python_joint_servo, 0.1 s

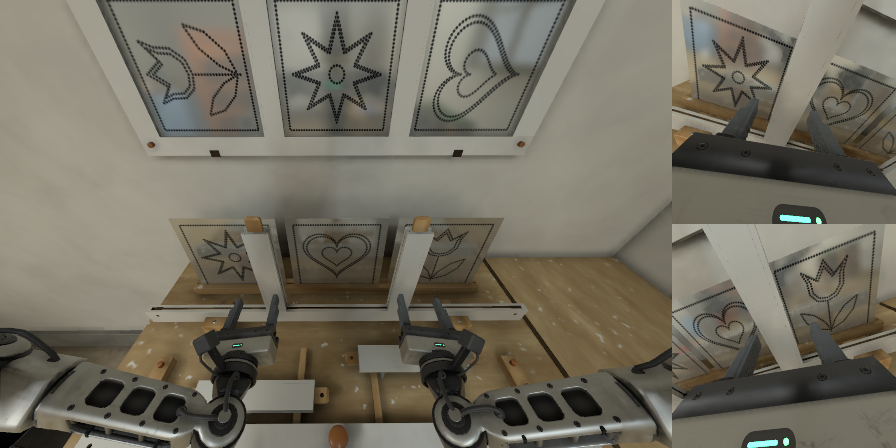R joints 46 48 -111 122 -50 -92 -62, 405 -180 935, 99 -5 -11, -6 -99 -9, 69. L joints 50 45 -115 122 -48 -96 -61, 403 171 936, 99 5 -11, 6 -99 9, 69. Torso joints 483. Base. Head 0 38. Camera 126 0 1369, 79 0 -61, 0 -100 0
right.servo_j([0.802, 0.834, -1.929, 2.127, -0.869, -1.614, -1.081])
right.gripper.move(0.069)
left.servo_j([0.870, 0.782, -2.011, 2.126, -0.831, -1.681, -1.062])
left.gripper.move(0.069)
torso.move(0.483)
base.move(0.000, 0.000, 0.000)
head.move(0.001, 0.661)

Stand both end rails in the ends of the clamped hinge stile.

right.servo_j([0.784, 0.864, -1.873, 2.152, -0.733, -1.584, -1.005])
right.gripper.move(0.066)
left.servo_j([0.856, 0.817, -1.945, 2.161, -0.685, -1.642, -0.992])
left.gripper.move(0.066)
head.move(-0.001, 0.664)
